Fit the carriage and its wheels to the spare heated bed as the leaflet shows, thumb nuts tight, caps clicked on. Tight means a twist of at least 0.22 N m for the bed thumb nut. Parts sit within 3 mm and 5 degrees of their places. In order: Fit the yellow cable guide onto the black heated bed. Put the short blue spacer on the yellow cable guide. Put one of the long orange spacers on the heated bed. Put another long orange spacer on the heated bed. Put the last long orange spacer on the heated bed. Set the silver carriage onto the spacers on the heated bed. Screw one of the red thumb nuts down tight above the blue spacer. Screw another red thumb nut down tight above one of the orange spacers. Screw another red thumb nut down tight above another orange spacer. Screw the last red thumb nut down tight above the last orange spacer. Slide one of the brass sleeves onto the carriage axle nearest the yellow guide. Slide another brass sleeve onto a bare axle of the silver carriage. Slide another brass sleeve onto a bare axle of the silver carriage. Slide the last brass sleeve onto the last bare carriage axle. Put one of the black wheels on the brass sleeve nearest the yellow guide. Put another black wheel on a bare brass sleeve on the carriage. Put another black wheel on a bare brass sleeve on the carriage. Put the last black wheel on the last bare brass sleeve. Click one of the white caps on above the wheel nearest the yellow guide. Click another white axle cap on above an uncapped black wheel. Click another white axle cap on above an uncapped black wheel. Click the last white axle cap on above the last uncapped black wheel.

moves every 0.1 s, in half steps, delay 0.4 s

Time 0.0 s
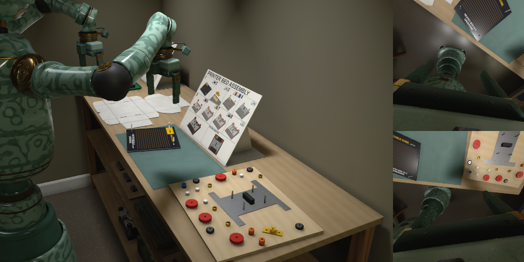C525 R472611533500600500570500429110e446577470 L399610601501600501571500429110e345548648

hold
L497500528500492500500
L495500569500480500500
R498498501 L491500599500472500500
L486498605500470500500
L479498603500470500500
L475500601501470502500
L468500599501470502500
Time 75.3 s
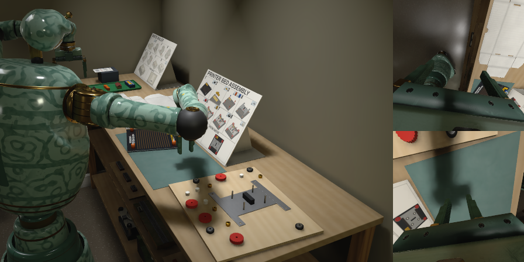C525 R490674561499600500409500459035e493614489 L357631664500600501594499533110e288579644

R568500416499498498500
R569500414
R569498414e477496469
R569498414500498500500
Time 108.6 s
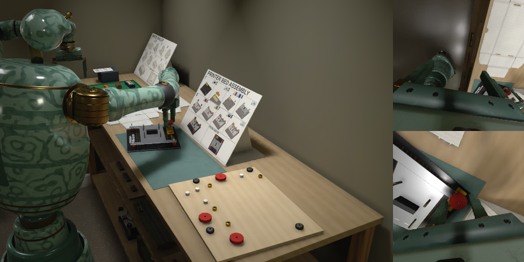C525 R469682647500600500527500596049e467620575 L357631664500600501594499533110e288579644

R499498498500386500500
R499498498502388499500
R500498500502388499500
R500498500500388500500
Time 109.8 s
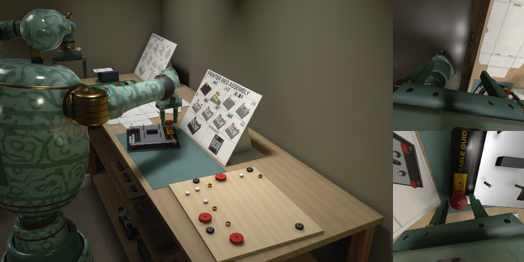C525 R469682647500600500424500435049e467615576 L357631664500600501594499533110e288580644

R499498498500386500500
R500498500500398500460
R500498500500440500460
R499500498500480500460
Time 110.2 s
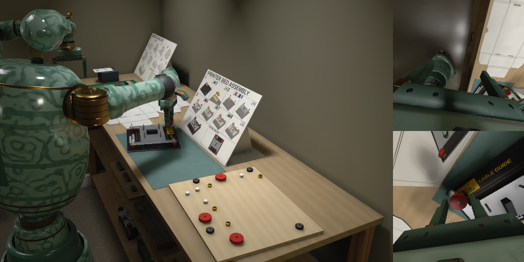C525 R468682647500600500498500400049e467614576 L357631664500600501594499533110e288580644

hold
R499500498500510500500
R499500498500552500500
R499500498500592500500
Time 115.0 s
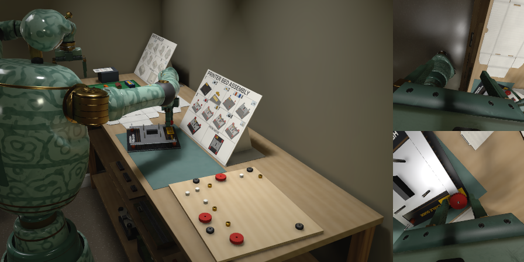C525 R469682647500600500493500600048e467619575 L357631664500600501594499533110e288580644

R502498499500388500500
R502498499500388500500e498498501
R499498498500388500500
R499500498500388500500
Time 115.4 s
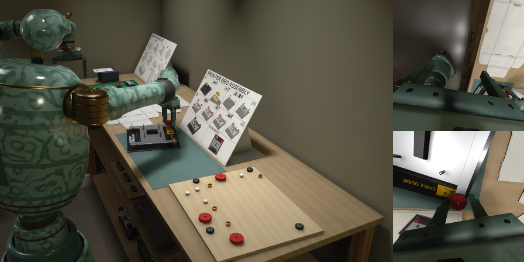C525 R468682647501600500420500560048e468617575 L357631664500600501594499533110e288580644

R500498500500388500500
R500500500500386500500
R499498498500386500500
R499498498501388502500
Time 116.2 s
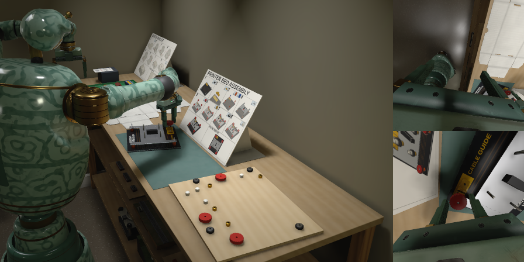C525 R468682647500600500450500413048e467614576 L357631664500600501594499533110e288579644

R502498499502416499460
R500500497500462500460
hold
hold
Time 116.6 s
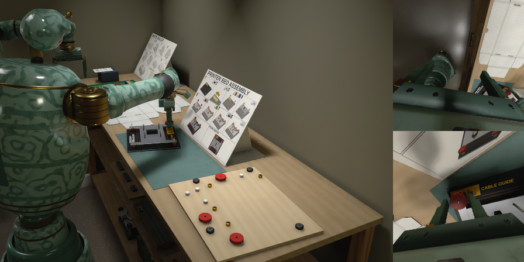C525 R468682647500600500531500405040e467613576 L357631664500600501594499533110e288579644

R500498500500530500500
R500500500498576501500
R500500500498604501500
R499498498500612500500
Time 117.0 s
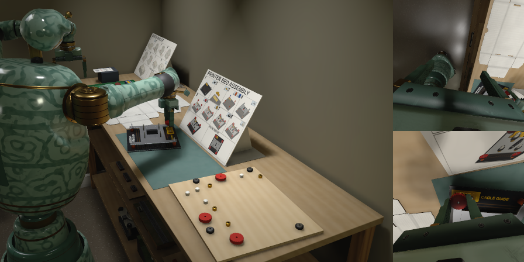C525 R468682647500600500547500412036e467612576 L357631664500600501594499534110e288579644

R500498497500612500500e506512498
R500498497498614501500
R500498497498614501500
R499498498498614501500
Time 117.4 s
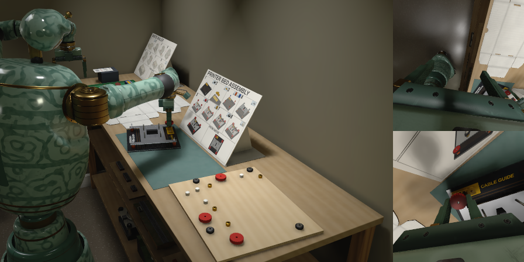C525 R468682647500600500481500402036e467613576 L357631664500600501594499533110e288579644

R499498498498612501500
R499498498498612501500
R499498498498614501500
R499498498500614503500
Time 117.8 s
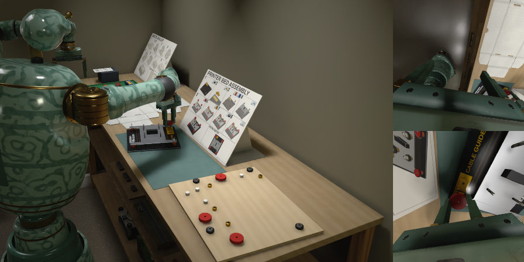C525 R468682647500600501414501449036e468615575 L357631664500600501594499534110e288579644

R499498498500612503500
R499498498500612503500
R499498498501614502500
R499498498501614502500
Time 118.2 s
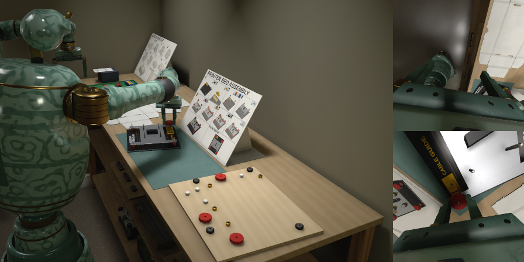C525 R469682647501600500405501531036e467617575 L357631664500600501594499533110e288579644

R499498498501612502500
R499498498501612502500
R499498498501614502500e500518497
R499498498501614502500
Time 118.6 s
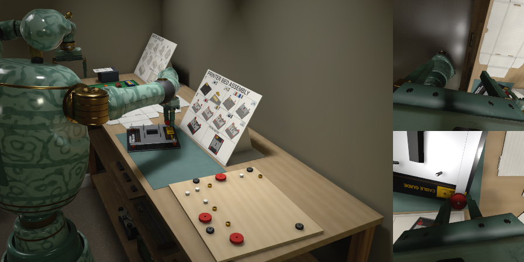C525 R469682647501600500461500592036e467618575 L357631664500600501594500533110e288579644

R500498500501612502500
R498498501501612502500
R498498501501612502500
R500498500501614502500
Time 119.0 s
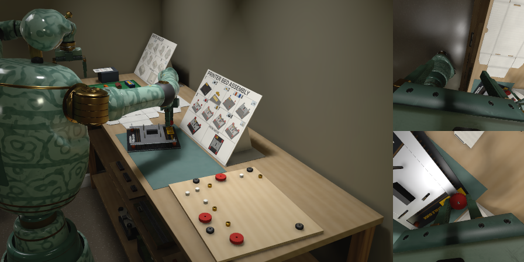C525 R469682647500600500543500590036e467621575 L357631664500600501594500533110e288579644

R500498500500614500500
R500498500500612500500
R500498500501582502500
R500498500501538502500
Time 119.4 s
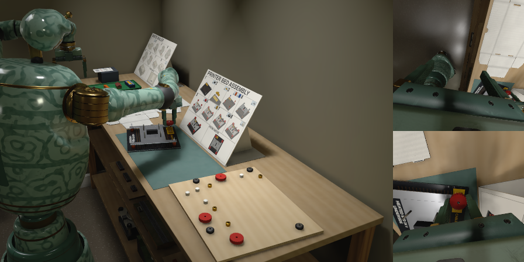C525 R469682647500600500596500528036e467624575 L357631664500600501594499533110e288579644

hold
hold
R500498500500500500513
hold
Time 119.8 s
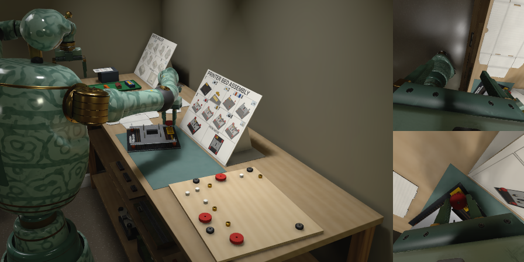C525 R468682647500600500595500470036e466625575 L357631664500600501594499534110e288579644

hold
hold
R499498498501488502500
R499498498501448502500
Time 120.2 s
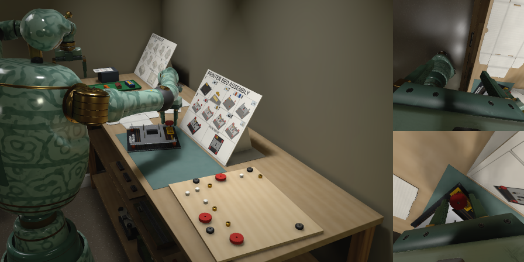C525 R469682647501600500595499469049e466625575 L357631664500600501594499533110e288579644

R500498500500408500500
R500498500502390499500
R499498498502388499500
R499500498500388500500
R500500500500388500500
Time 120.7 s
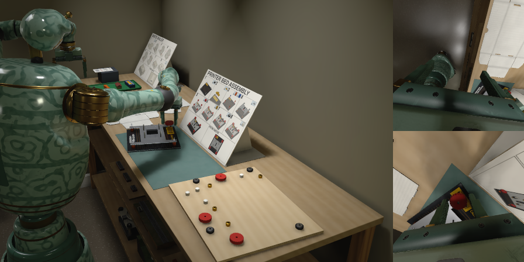C525 R469682647500600500600500495049e467624575 L357631664500600501594499533110e288579644

R500498500502388499500
R500498497502386499500
R500498497500386500500
R500498500500388500500
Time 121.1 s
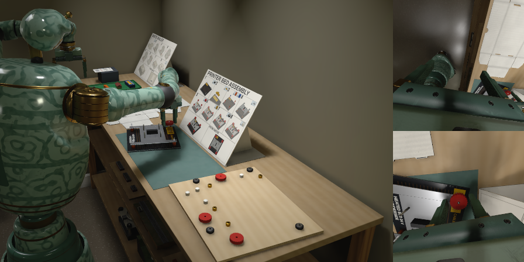C525 R468682647500600500570500571049e467621575 L357631664500600501594499533110e288579644

R498498501502388499500
R499498498502388499500e503498500
R500500497500388500500
R500500497500388500500
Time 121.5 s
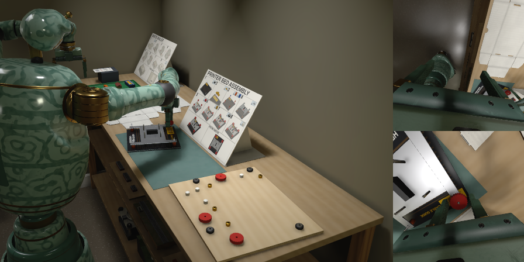C525 R469682647500600500493500600049e467619575 L357631664500600501594499533110e288579644

R500498500502386499500
R500498500502386499500
R500498500500388500500
R499498498500388500500
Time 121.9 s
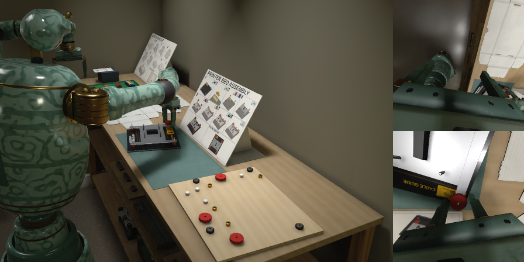C525 R469682647500600500421500561049e467618575 L357631664500600501594499533110e288579644

R499500498500388500500
R499498498500388500500
R500498500500388500500
R500498500501386502500
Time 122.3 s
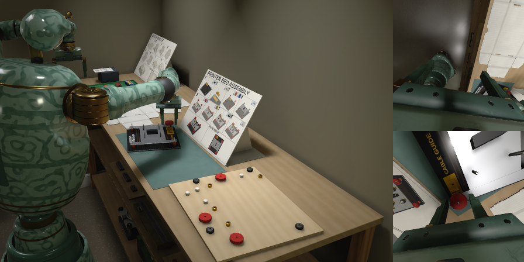C525 R469682647500600500402500481049e467616576 L357631664500600501594499533110e288579644

R499500498501386502500
R499498498500388500500
R499498498502388499500
R500498500502398499460
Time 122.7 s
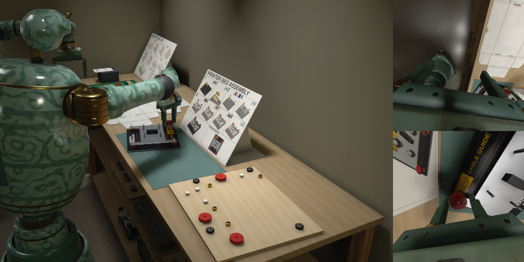C525 R469682647500600500449500414049e467614576 L357631664500600501594499533110e288579644

R502500499500438500460
R500500500500480500460
R499498498500498500490
R499498498500510500490
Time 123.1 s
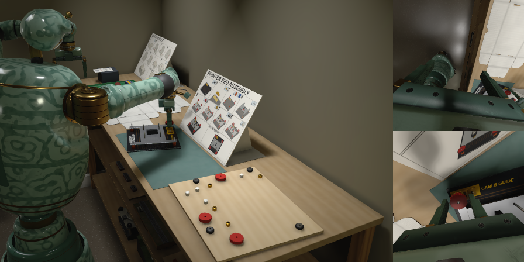C525 R468682647500600500530500405049e467613576 L357631664500600501594499533110e288579644

R499498498500550500490
R499498498500592500500
R499498498498608501500
R499498498498610501500e500512500
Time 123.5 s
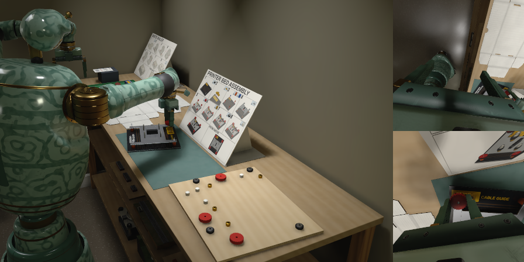C525 R469682647500600500546500411036e467612576 L357631664500600501594499533110e288579644

R499498498498610501500
R499498498498612501500
R499498498498612501500
R499498498498610501500
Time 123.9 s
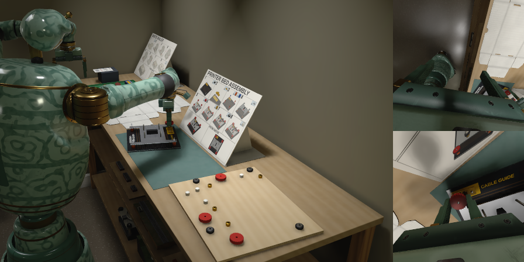C525 R468682647500600500482500402036e467614576 L357631664500600501594499533110e288579644

R499498498498610501500
R499498498498612501500
R499498498500610503500
R499498498500610503500
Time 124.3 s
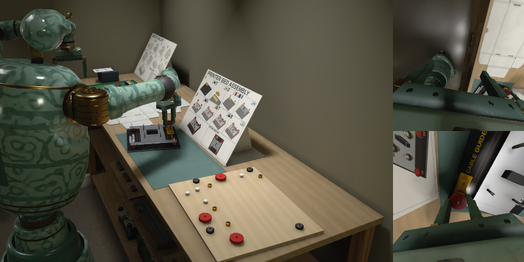C525 R469682647500600500415501447036e468615575 L357631664500600501594499533110e288579644

R499498498500610503500
R499498498501612502500
R499498498501612502500
R499498498501610502500e500516500
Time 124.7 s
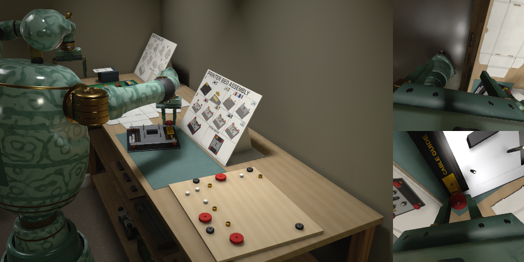C525 R469682647501600500404501527036e467617575 L357631664500600501594499533110e288579644

R499498498501610502500
R499498498501610502500
R497498500501610502500
R497498500501608502500
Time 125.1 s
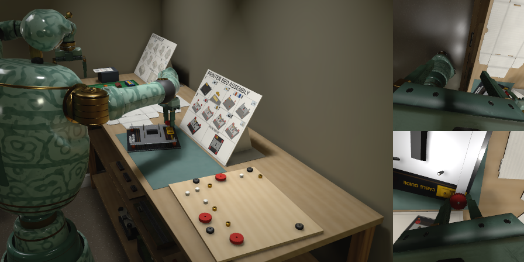C525 R469682647501600500455500589036e467619575 L357631664500600501594500534110e288579644

R497498500501598502500
R500498500501586502500
R500498500501576502500
R500498500500564500500
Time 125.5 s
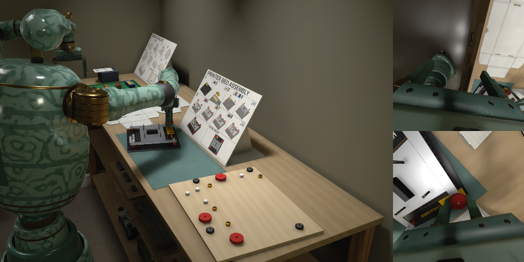C525 R469682647501600500535500594036e467621575 L357631664500600501594500533110e288579644

R500498500500538500500
R499498498500516500500
hold
hold
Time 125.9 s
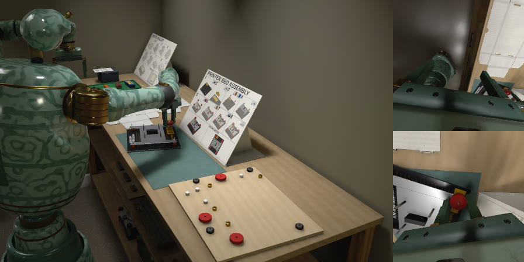C525 R468682647500600500582500557035e467622575 L357631664500600501594499534110e288579644

R499498498500502500514
hold
hold
hold
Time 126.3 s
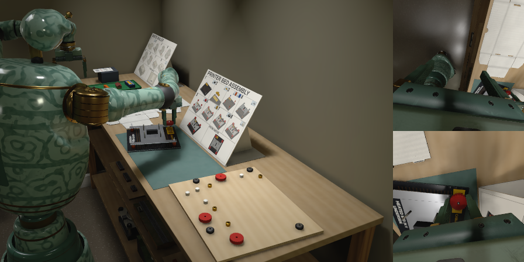C525 R468682647500600500588500548035e467623575 L357631664500600501594499534110e288579644

hold
hold
R500472497500498500500
R502448490500494500510
R513446459500486500500
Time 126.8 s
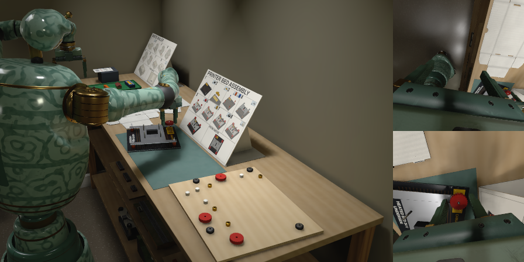C525 R468682647500600500588500547049e467623575 L357631664500600501594499533110e288579644

R523460424500476500500
R531480402500470500500
R532494394498468501500
R531500389498468501500
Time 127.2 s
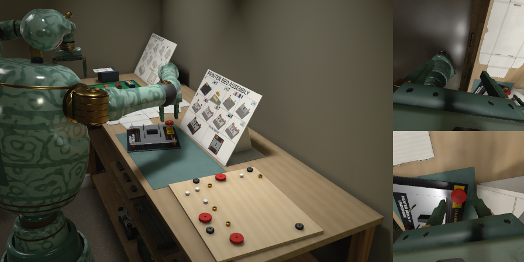C525 R469675646500600500587500550059e469620574 L357631664500600501594499533110e288579644

R531500389497468500500
R532502391497468500500
R532502391498466501500
R532500391498466501500
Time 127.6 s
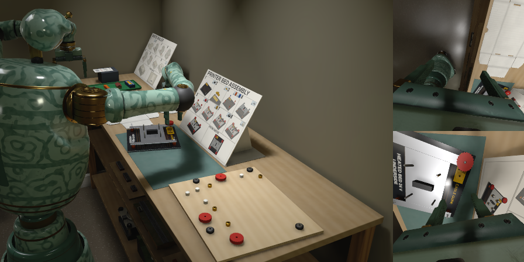C525 R476671622500600501572499570059e488617550 L357631664500600501594499533110e288579644

R532500391497468500500
R530500392497468500500
R530502392498468501500
R532502391498468501500
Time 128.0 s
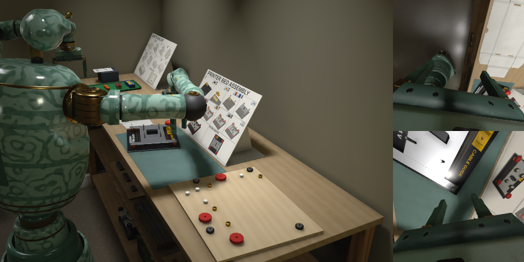C525 R483671599500600501552499585059e496616527 L357631664500600501594499533110e288579644

R532502391498466501500
R532500394497466500500
R532500394499468498500
R530500392500468500500
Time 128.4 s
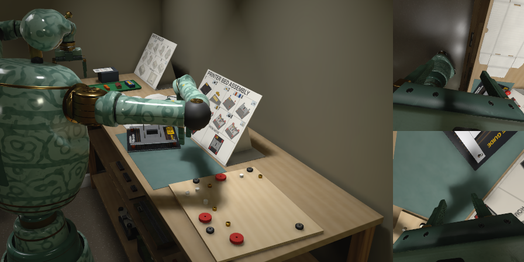C525 R490671576500600501531499595059e497614503 L357631664500600501594499534110e288579644

R530500392498468501500
R532500394497468500500
R533500395499468498500
R532500394500468500500
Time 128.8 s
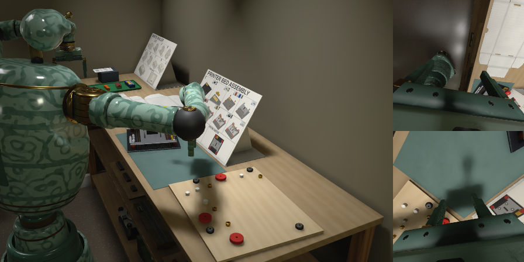C525 R497672553500600501506499600059e490611481 L357631664500600501594499533110e288579644

R532498394500468500500
R532500394499468498500e440486440
R533500395499468498500e444488451
R532500394500468500500e446482459
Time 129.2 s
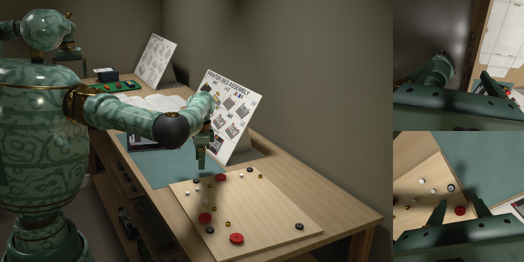C525 R504672530500600501482499598059e478607462 L357631664500600501594499533110e288579644

R530500395500468500500e453484469
R531498396499468498500e457484473
R533500395499468498500e465484480
R532500394500468500500e473486486
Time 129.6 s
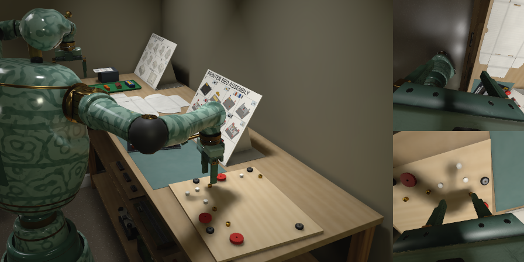C525 R511672507500600501459499591059e466604451 L357631664500600501594499534110e288580644

R530500395500468500500e478488489
R530500395499466498500e484492493
R531502396499466498500e492496496
R529512403499470498500e503502500
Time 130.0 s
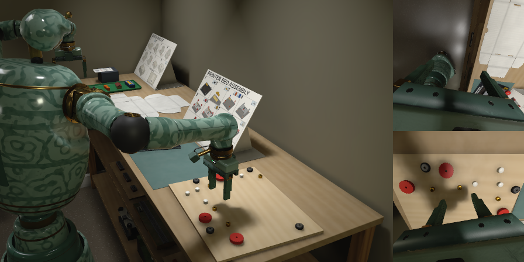C525 R517672484500600501439499579059e458600446 L357631664500600501594499534110e288579644

R527522416499474498500e508508504
R517534445499480498500e511516504
R508540475499488498500
R504526492
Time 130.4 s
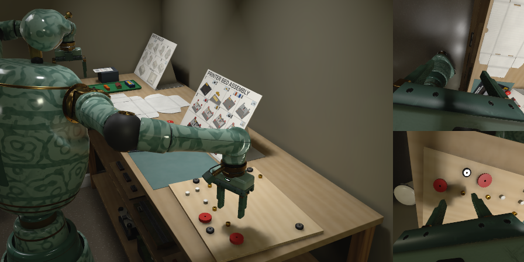C525 R524673462500600501422499562059e456600445 L357631664500600501594499533110e288579644

R502508499
hold
hold
hold
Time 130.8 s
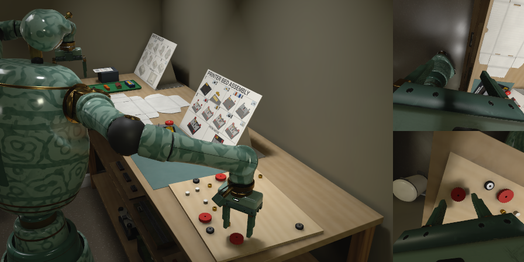C525 R526680454500600500416500554059e458603446 L357631664500600501594499533110e288580644

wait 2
R496508498500500500490
R495518497
R496524498
R498522501
